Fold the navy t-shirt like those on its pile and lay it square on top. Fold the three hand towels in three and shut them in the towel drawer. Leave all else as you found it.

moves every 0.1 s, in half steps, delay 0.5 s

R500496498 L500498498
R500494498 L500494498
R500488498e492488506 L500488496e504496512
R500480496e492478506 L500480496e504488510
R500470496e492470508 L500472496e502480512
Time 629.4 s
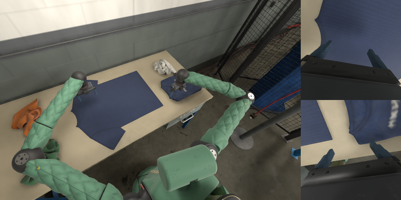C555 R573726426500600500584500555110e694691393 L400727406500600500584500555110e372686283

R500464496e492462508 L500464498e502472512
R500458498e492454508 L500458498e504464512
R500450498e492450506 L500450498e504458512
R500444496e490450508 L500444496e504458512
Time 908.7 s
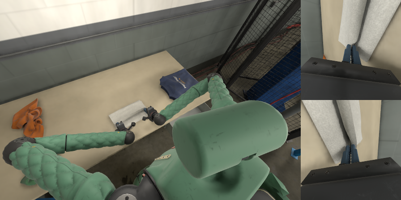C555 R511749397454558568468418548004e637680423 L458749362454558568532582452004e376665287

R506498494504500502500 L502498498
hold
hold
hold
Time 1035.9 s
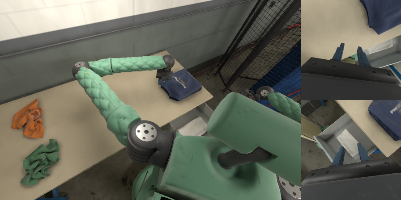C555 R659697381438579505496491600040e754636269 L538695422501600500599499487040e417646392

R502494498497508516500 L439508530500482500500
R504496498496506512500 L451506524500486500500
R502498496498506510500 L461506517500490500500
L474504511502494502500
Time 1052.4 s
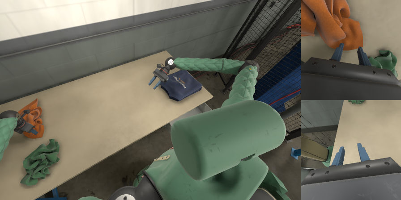C555 R519695413441558444431500572040e674641415 L317746340500600500596500474043e365659226

L506506494500476500500
L506518494500480500500
L504530496500486500500
L502536496500488500500
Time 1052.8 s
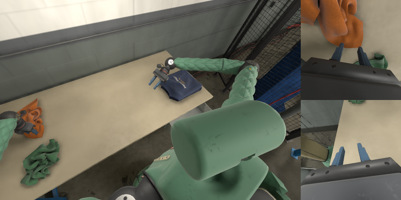C555 R519695413441558444431500572040e674641415 L318746338500600500600500495043e365659224

L502530498500492500500
L502516496
L502504498
L502498498
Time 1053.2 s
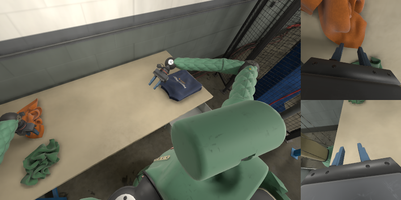C555 R519695413441558444431500572040e674641415 L319749337500600500599500512043e365660223

hold
hold
hold
L502500498
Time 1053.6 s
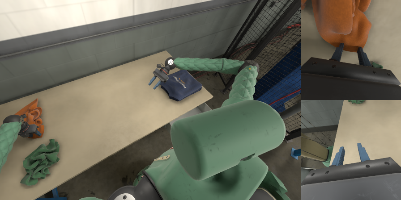C555 R519695413441558444431500572040e674641415 L319755337500600500599500517043e365663224

L502502498
L502504498
L502504500500498500497
L502504500500498500508
L502506498500500500500
L502504498
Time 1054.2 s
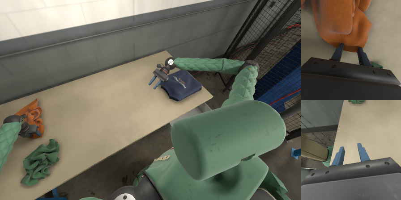C555 R519695413441558444431500572040e674641415 L319755337500600500599500516043e366663224

hold
hold
hold
hold
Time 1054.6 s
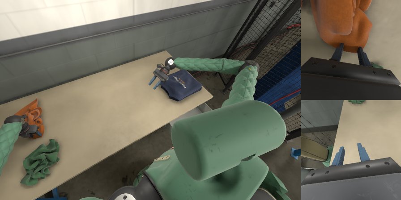C555 R519695413441558444431500572040e674641415 L319756337500600500599500517041e366663225

L500504498500500500495
L498504498
L498504498500500500490
L498504496
L496504496500500500495
hold
L496504496500500500495
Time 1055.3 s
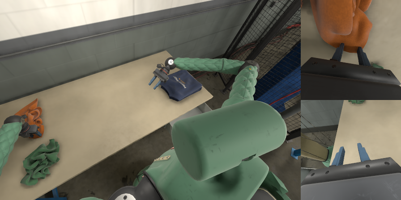C555 R520695413441558444431500572040e673641415 L319756337500600500599500517036e366663225

L496504496
L496504496500500500495
hold
L498504496500500500495
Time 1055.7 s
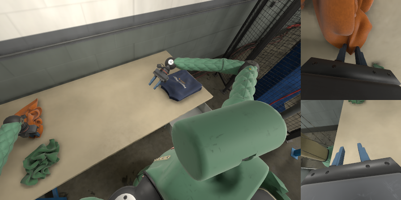C555 R520695413441558444431500572040e673641415 L318756337500600500599500517027e366663225

L496504496
L496504496498500500494
L496504496498500502494
hold
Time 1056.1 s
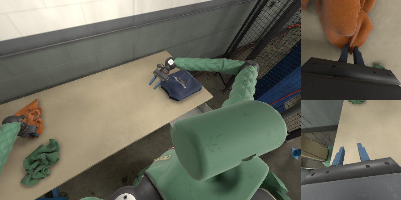C555 R520695413441558444431500572040e673641415 L317756337500600500599500517017e366664225

L500504498500500500500
hold
L500504498500500500490
hold
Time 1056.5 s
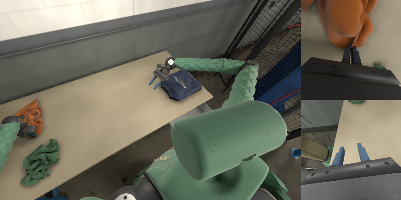C555 R520695413441558444431500572040e673641415 L316756336500600499599500517006e366664225

hold
L500498498
L500496500
L498486502500502500500
L498474504
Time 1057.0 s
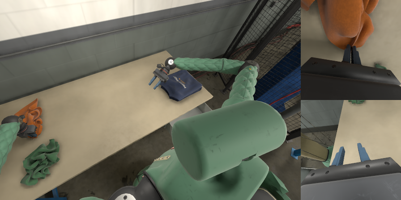C555 R520695413441558444431500572040e673641415 L316756336500600500599500517004e366664226

L496460508500502500500
L496452510500504500500
L498442512500506500500
L497434516500506500500
L497424518500506500500
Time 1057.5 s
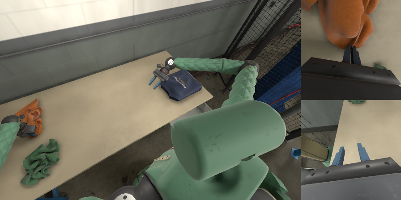C555 R519695413441558444431500572040e673641415 L316755337500600499599500516004e366663226

L499418520500508500500e495476526
L501410522502508500500e493472528
L501406522500508500500e495472528
L503406518500510500500
